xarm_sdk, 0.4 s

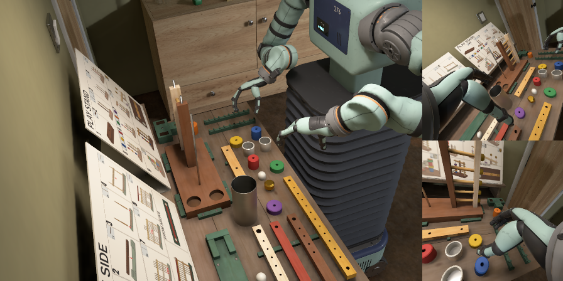R 331 -50 119, 32 42 -85, 77 -63 -2, 54, tips 12 6 105, 18 72 105, 3 73 106. L 327 314 261, 2 -31 -95, -88 45 -16, 81, tips 13 10 103, 18 -89 104, 3 -90 105. Base. Camera 691 941 882, -18 -75 -64, -95 30 -9
right.set_servo_cartesian([330.8, -49.9, 119.5, -178.4, -31.8, 49.9])
right.set_gripper_position(567)
right.move_thumb(12.4, 6.2, 104.9)
right.move_index(17.7, 72.5, 105.5)
right.move_middle(3.0, 72.6, 105.5)
left.set_servo_cartesian([326.6, 313.7, 261.4, -170.2, -15.1, -119.9])
left.set_gripper_position(850)
left.move_thumb(12.7, 10.3, 103.3)
left.move_index(17.8, -89.1, 104.2)
left.move_middle(3.4, -89.6, 105.2)
base.move(0.0, 0.0, 0.0)

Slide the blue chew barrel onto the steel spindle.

right.set_servo_cartesian([300.9, -38.3, 72.5, -180.2, -27.3, 44.6])
right.move_thumb(12.4, 6.1, 104.9)
right.move_index(17.7, 72.6, 105.5)
right.move_middle(3.0, 72.8, 105.6)
left.set_servo_cartesian([326.3, 313.9, 261.6, -170.2, -15.0, -119.9])
base.move(0.1, 0.0, 0.0)
